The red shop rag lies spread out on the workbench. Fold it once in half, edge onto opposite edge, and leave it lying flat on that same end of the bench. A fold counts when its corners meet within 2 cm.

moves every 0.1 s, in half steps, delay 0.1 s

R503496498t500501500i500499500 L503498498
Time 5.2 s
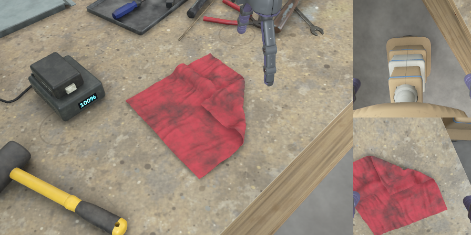C549 R529599371500600500518500402126t500426646i500574647e563513332 L572559285500600500482500598126t500575646i500426647e618483239

R500500493499492498500t500512500i500488500
R495508484498478497500e497498511
R493514478497470495500t500511499i500489499e497496514
R492516476495466496500t500507499i500490499e495500515
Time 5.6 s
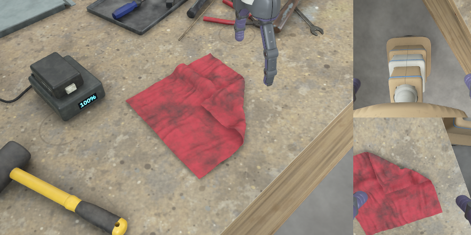C549 R527601368503600498531498405107t500438646i500562647e563512333 L572559285500600500482500598126t500575646i500426647e618483239

R493520478495464496500t500506500i500489500e491510513
R493522481495466496500t500506500i500488500e489518512
R494522483497466495500t500506500i500488500
R495522482497466495500t500507500i500488500
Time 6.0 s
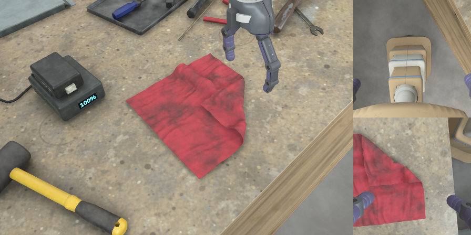C549 R525606364507600496555493417087t500445646i500549647e561515335 L572559285500600500482500598126t500575646i500426647e618483239

R495524484495466496500t500507500i500488500
R496526486495466496500t500508500i500488500
R496526486495466496500t500508500i500488500
R496526486495466496500t500508500i500488500
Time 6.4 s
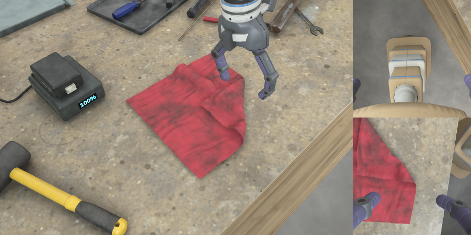C549 R524612361512599496574488434064t500454646i500535647e558521337 L572559285500600500482500598126t500575646i500426647e618483239

R497526488495466496500t500508500i500495500
R498526489497466495500t500511500i500495500
R501526490497466495500t500512500i500497500
R501526490495466496500t500508500i500499500
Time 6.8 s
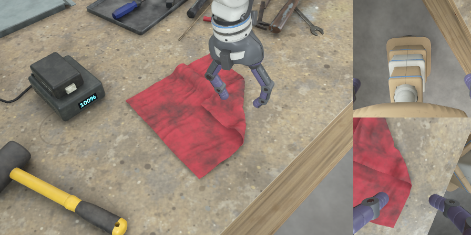C549 R523618359518598497588483455045t500466646i500528647e556528338 L572559285500600500482500598126t500575646i500426647e618483239

R499528491495466496500t500507499i500486497
R500528493495466496500t500504500i500499500
R501528494497466495500t500510498i500486496
R501528494497466495500t500501500i500505501
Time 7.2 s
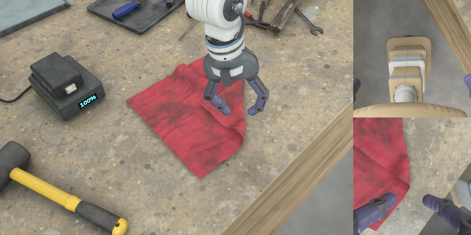C549 R522625358522597498595478480030t500474646i500521646e554535341 L572559285500600500482500598126t500575646i500426647e618483239

R501528494495466496500
R502528496495466496500
R503518498496476498500
R503506498499490498500
